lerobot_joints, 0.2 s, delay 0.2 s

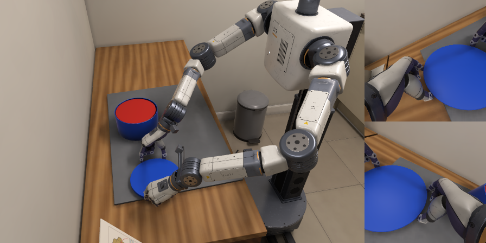R joints 64 -1 -89 53 34 -49 82, 671 111 29, 3 27 -96, 100 -6 1, 50, tips 10 2 124, 12 91 125, 6 44 71, -10 40 64, -21 39 57. L joints 62 46 -83 67 77 -30 25, 679 295 31, 0 -27 -96, -100 3 0, 50, tips 10 -2 125, 12 -91 125, 6 -44 71, -10 -40 63, -21 -39 57. Torso joints 764. Base. Camera 740 955 935, -17 -75 -64, -97 23 -1
{"right_j1.pos": 64.4, "right_j2.pos": -1.4, "right_j3.pos": -89.5, "right_j4.pos": 52.9, "right_j5.pos": 34.0, "right_j6.pos": -48.7, "right_j7.pos": 82.4, "right_grip.pos": 52, "right_thumb_x.pos": 9.8, "right_thumb_y.pos": 2.3, "right_thumb_z.pos": 124.1, "right_index_x.pos": 12.2, "right_index_y.pos": 91.3, "right_index_z.pos": 125.3, "right_middle_x.pos": 6.3, "right_middle_y.pos": 43.6, "right_middle_z.pos": 71.3, "right_ring_x.pos": -9.7, "right_ring_y.pos": 40.3, "right_ring_z.pos": 63.6, "right_little_x.pos": -20.9, "right_little_y.pos": 39.2, "right_little_z.pos": 57.2, "left_j1.pos": 61.8, "left_j2.pos": 46.4, "left_j3.pos": -83.3, "left_j4.pos": 67.0, "left_j5.pos": 77.0, "left_j6.pos": -29.7, "left_j7.pos": 25.3, "left_grip.pos": 52, "left_thumb_x.pos": 10.4, "left_thumb_y.pos": -2.4, "left_thumb_z.pos": 124.7, "left_index_x.pos": 12.0, "left_index_y.pos": -90.6, "left_index_z.pos": 125.3, "left_middle_x.pos": 6.4, "left_middle_y.pos": -43.9, "left_middle_z.pos": 71.0, "left_ring_x.pos": -9.9, "left_ring_y.pos": -40.0, "left_ring_z.pos": 62.9, "left_little_x.pos": -21.1, "left_little_y.pos": -39.2, "left_little_z.pos": 56.9, "t1.pos": 764.3, "forward.pos": 0.0, "left.pos": 0.0, "turn_left.pos": 0.0}

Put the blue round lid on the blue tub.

{"right_j1.pos": 66.9, "right_j2.pos": -0.5, "right_j3.pos": -90.3, "right_j4.pos": 56.3, "right_j5.pos": 36.1, "right_j6.pos": -50.5, "right_j7.pos": 83.3, "right_grip.pos": 37, "right_thumb_x.pos": 15.4, "right_thumb_y.pos": 7.1, "right_thumb_z.pos": 124.9, "right_index_x.pos": 15.0, "right_index_y.pos": 86.3, "right_index_z.pos": 126.3, "right_middle_x.pos": 6.3, "right_middle_y.pos": 43.6, "right_middle_z.pos": 67.8, "right_ring_x.pos": -9.6, "right_ring_y.pos": 41.3, "right_ring_z.pos": 60.2, "right_little_x.pos": -20.9, "right_little_y.pos": 39.7, "right_little_z.pos": 55.0, "left_j1.pos": 64.7, "left_j2.pos": 47.8, "left_j3.pos": -85.1, "left_j4.pos": 70.0, "left_j5.pos": 77.3, "left_j6.pos": -31.0, "left_j7.pos": 27.4, "left_grip.pos": 37, "left_thumb_x.pos": 14.7, "left_thumb_y.pos": -6.7, "left_thumb_z.pos": 125.6, "left_index_x.pos": 14.7, "left_index_y.pos": -85.5, "left_index_z.pos": 126.3, "left_middle_x.pos": 6.4, "left_middle_y.pos": -43.9, "left_middle_z.pos": 68.3, "left_ring_x.pos": -9.9, "left_ring_y.pos": -40.5, "left_ring_z.pos": 60.6, "left_little_x.pos": -21.1, "left_little_y.pos": -40.2, "left_little_z.pos": 54.6, "t1.pos": 762.7, "forward.pos": 0.0, "left.pos": 0.0, "turn_left.pos": 0.0}
